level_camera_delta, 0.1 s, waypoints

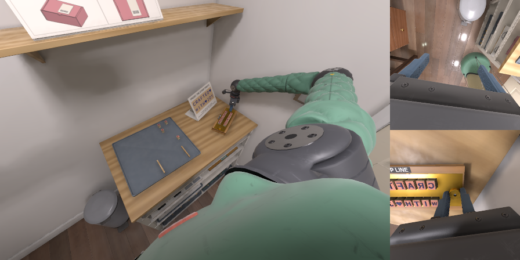R 298 734 855, 0 100 0, 29 0 96, 24. L -685 498 -29, 0 100 0, 78 0 62, 110. Base. Head -38 49. Camera 783, 0 76 65, 100 0 0

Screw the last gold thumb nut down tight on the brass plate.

R500500500500506500494 L500500499500500500500 B500500500 E505500
